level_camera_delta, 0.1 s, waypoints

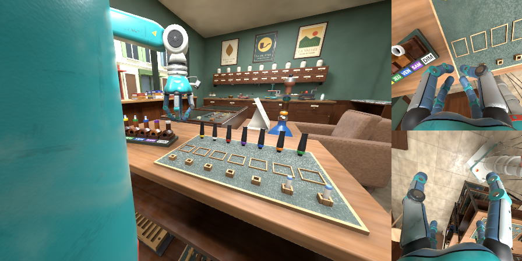R 382 -63 -209, 0 100 0, -53 0 85, 126, tips 0 -73 123, 72 0 123, 0 72 123, -72 0 123. L -55 82 425, 0 100 0, 100 0 0, 20, tips 0 17 124, 16 0 124, 0 -16 123, -16 0 123. Base. Head 58 16. Camera 1065, 0 28 96, 100 0 0

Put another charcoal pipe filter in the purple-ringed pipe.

R500500500500500500500 L580510434500502499499t500500500i499500500m500500500r500500500 B500500499 E497502
